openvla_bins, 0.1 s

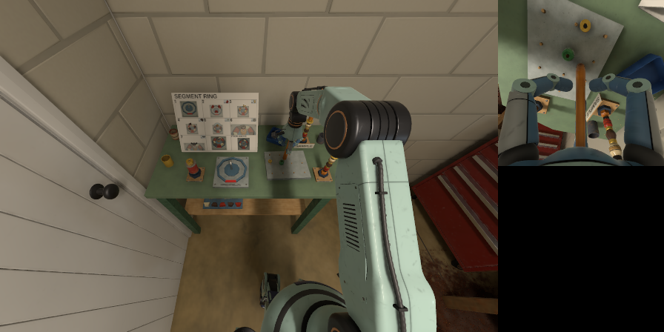R 189 -89 810, -1 58 82, 16 -81 57, 28, tips 0 -22 133, 19 11 132, -19 11 132. Base. Camera 713, 0 -58 -82

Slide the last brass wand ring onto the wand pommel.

128 123 121 128 128 128 50 128 128 128 128 128 128 128 128 128 128 128 128
